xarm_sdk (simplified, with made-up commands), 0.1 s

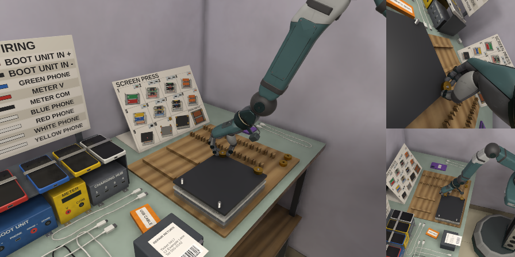R 593 180 85, 10 -16 -98, 85 53 0, 21, tips 16 27 124, 24 63 125, 6 63 125. Base. Camera 83 735 563, 68 -57 -46, -63 -77 1
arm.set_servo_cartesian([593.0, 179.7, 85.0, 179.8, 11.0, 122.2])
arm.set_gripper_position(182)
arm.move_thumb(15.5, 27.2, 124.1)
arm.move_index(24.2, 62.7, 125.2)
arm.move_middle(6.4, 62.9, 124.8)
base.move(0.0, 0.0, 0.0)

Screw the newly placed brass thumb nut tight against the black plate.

arm.set_servo_cartesian([594.1, 176.4, 84.6, 180.0, 4.2, 112.7])
arm.set_gripper_position(52)
arm.move_thumb(18.3, 56.2, 113.1)
arm.move_index(21.1, 47.9, 120.2)
arm.move_middle(5.9, 49.0, 119.0)
base.move(-0.1, 0.0, 0.0)
